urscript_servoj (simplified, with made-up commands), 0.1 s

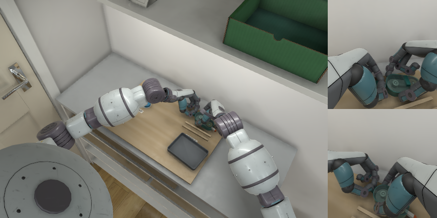R joints 71 54 -34 113 49 -65 67, 777 -234 36, 12 49 -86, 97 -24 -1, 32, tips 21 22 153, 22 93 154, 9 55 79. L joints 93 18 -60 88 63 -54 45, 801 -202 25, -24 -56 -79, -92 40 0, 0, tips 26 -49 133, 28 -66 136, 9 -54 93. Torso joints 316. Base. Camera 87 -212 1008, 58 13 -81, 22 -97 0
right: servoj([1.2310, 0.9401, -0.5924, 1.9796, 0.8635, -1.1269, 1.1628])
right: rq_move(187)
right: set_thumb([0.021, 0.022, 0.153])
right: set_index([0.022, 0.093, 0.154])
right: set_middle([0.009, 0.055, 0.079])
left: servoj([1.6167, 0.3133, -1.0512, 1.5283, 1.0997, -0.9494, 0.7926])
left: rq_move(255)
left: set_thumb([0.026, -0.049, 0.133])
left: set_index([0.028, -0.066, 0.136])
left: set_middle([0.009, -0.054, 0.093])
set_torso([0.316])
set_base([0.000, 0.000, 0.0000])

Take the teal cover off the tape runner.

right: servoj([1.2324, 0.9391, -0.5927, 1.9759, 0.8669, -1.1262, 1.1596])
right: rq_move(219)
right: set_thumb([0.024, 0.053, 0.146])
right: set_index([0.026, 0.062, 0.146])
left: servoj([1.6014, 0.3083, -1.0571, 1.5130, 1.0920, -0.9348, 0.7804])
left: set_thumb([0.026, -0.058, 0.128])
left: set_index([0.030, -0.056, 0.130])
left: set_middle([0.009, -0.054, 0.089])
set_base([0.000, 0.000, -0.0001])
